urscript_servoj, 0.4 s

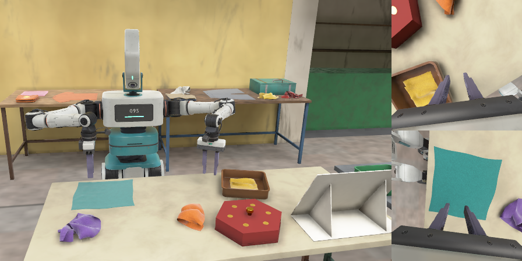R joints 92 51 -82 112 -86 98 -29, 422 -223 903, 0 -1 -100, 100 -1 0, 46. L joints 106 58 -103 94 98 -90 7, 481 340 898, 0 0 -100, -47 -88 0, 42. Torso joints 287. Base. Camera 2008 -117 1606, -93 23 -30, 23 97 4
servoj([1.5985, 0.8956, -1.4380, 1.9518, -1.5023, 1.7114, -0.4994]) # right
rq_move(163) # right
servoj([1.8435, 1.0185, -1.7972, 1.6443, 1.7117, -1.5682, 0.1183]) # left
rq_move(171) # left
set_torso([0.287])
set_base([0.000, 0.000, 0.0000])

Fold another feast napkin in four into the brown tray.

servoj([1.8288, 0.9572, -1.7743, 1.7002, 1.7197, -1.5599, 0.1890]) # left
rq_move(165) # left
